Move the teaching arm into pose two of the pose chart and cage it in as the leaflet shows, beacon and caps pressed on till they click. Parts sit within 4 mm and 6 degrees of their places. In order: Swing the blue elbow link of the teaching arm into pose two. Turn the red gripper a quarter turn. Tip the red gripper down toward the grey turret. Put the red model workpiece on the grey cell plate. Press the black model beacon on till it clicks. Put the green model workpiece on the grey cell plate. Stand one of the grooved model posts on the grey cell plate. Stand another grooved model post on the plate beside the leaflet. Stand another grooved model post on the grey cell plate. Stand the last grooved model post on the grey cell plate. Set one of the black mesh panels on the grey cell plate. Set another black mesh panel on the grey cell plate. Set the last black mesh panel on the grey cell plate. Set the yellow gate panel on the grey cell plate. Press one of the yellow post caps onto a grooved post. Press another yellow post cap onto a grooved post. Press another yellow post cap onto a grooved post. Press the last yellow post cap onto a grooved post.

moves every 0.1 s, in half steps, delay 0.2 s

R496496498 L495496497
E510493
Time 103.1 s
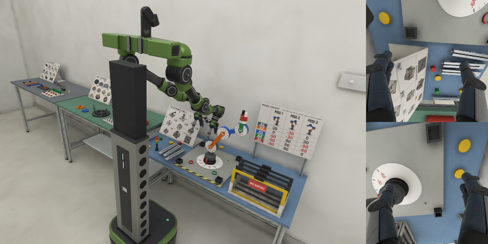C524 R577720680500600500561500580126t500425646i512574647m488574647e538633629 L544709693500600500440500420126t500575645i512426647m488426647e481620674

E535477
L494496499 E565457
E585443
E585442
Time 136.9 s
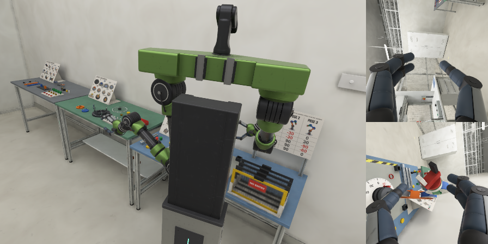C524 R601664601405526517477404515078t500452646i512547647m488547647e618633513 L395641549416507553506600496050t500534646i512467646m488468646e506658479

R500464525512444456500
R492462526510444456500
R485462524510444456500
R479462526510444456500
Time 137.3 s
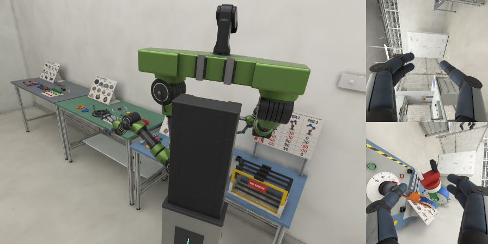C524 R601659605413548491452412498078t500452646i512547647m488547647e616619527 L395641549416507553506600496050t500534646i512467646m488468646e506658479

R476464523510452463500
R477468519509460470500
R482478510508474480500
hold
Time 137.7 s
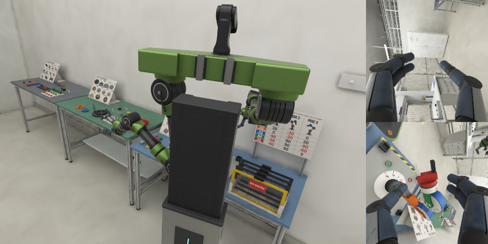C524 R598654609430566472438425478078t500452646i512547647m488547647e610606535 L395641549416507553506600496050t500534646i512467646m488468646e506658479

R497496499
hold
hold
hold
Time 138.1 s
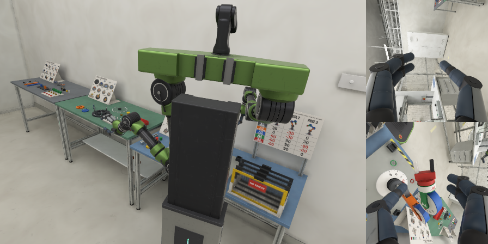C524 R597653610435570469436428473078t500452646i512547647m488547647e608605536 L395641549416507553506600496050t500534646i512467646m488468646e506658479

hold
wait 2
R500496494
hold
hold
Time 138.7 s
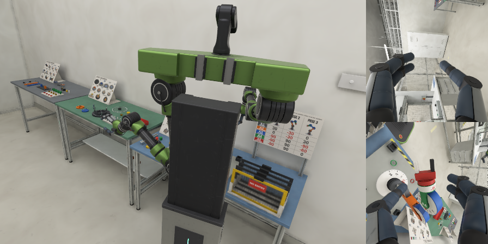C524 R597653610435570469436428473078t500452646i512547647m488547647e608605536 L395641549416507553506600496050t500534646i512467646m488468646e506658479

hold
hold
R488516489502500499500
R474534479504502499500
R464548474506502498500
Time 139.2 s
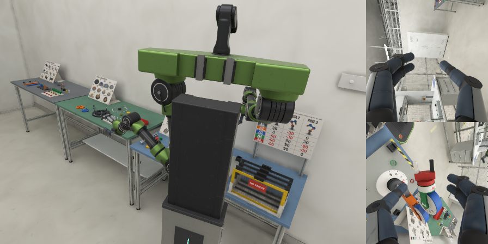C524 R597653609435570469436428472078t500452646i512547647m488547647e608606536 L395641549416507553506600496050t500534646i512467646m488468646e506658479

R460550471
R464546474
R468538479
R478526486
